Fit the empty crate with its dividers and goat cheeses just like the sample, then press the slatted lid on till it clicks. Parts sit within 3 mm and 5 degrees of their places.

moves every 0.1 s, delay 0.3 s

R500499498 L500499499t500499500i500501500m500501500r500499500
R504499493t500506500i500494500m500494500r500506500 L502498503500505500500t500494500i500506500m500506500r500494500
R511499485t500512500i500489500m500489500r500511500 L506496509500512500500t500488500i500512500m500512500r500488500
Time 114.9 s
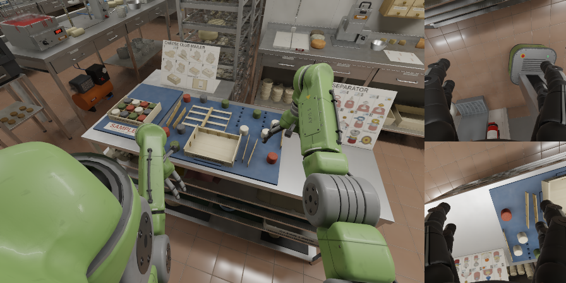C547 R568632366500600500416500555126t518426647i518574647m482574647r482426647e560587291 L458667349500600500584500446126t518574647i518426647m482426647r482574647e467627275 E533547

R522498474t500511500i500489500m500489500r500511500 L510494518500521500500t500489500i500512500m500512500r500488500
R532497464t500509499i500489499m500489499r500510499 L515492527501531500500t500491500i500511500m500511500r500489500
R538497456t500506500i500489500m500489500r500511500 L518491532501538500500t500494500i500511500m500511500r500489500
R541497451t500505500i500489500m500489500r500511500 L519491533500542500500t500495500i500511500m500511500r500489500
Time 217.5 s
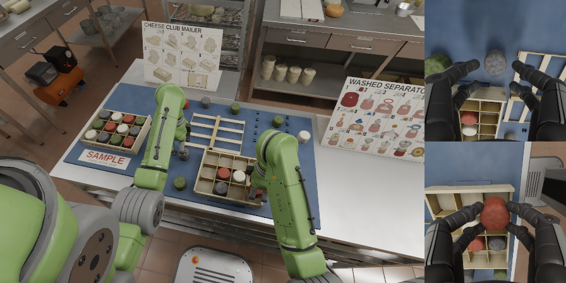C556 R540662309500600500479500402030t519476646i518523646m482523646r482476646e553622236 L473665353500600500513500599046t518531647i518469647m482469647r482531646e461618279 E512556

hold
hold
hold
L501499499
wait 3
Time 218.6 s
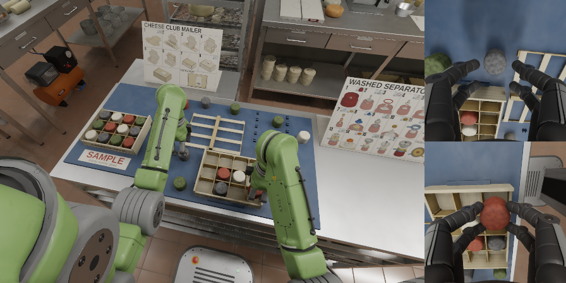C556 R540663309500600500479500402030t519476646i518523646m482523646r482476646e553623236 L473666353500600500513500599046t518531647i518469647m482469647r482531646e461619279 E512556

R500519499 L500517499
R500517499 L500515499
R500513499 L500512499
R500509499t500502500i500497500m500496499r500504499 L500507499t500497500i500503500m500503500r500497500
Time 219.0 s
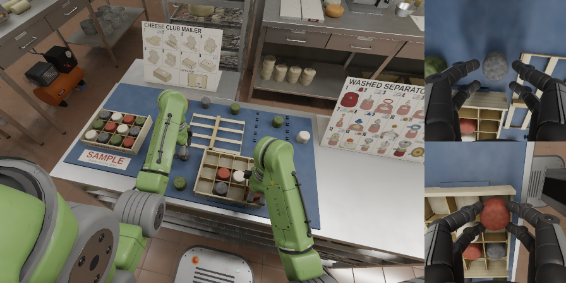C556 R539670309500600500479500402030t519476646i518523646m482523646r482476646e553627235 L473673353500600500513500599046t518531647i518469647m482469647r482531646e461622278 E512556

Rt500501500i500499500m500499500r500501500 L500503499t500492500i500508500m500509500r500492500
R500500499t500499500i500501500m500501500r500499500 Lt500493500i500505500m500506500r500495500
Rt500499500m500501500r500499500 Lt500496499i500507499m500507498r500493499
Rt500498500i500502500m500502500r500498500 Lt500496499i500506499m500507498r500494499
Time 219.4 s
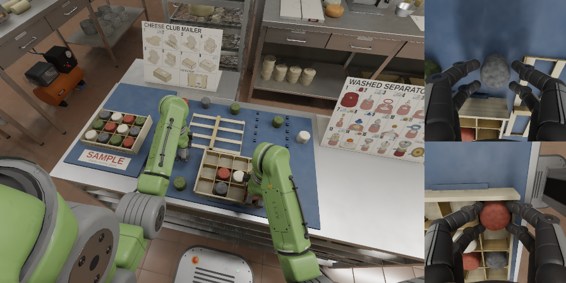C556 R539674309500600500479500402031t519476646i518523647m482524646r482476646e553629235 L473676353500600500513500599040t518528647i518472647m482472647r482528647e461624278 E512556

Rt500497500i500503500m500503500r500497500 Lm500506499
Lm500504499
Rt500498500i500503500m500503500r500497500
R500498499t500498500i500503500m500503500 L500497499
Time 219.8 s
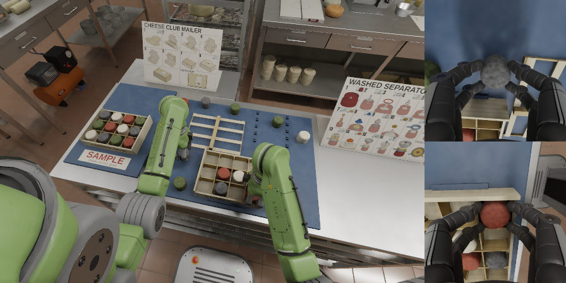C556 R539674309500600500479500402036t519474646i518525647m482526647r482474647e553629235 L473677353500600500513500599032t518524646i518476646m482477646r482524646e461624278 E512556

R500490499t500497500i500504500m500503500r500497500 L500488499
R503481502 L501477498
R515478514500504500500 L505464496
R527480527500510500500m500501500 L513458493
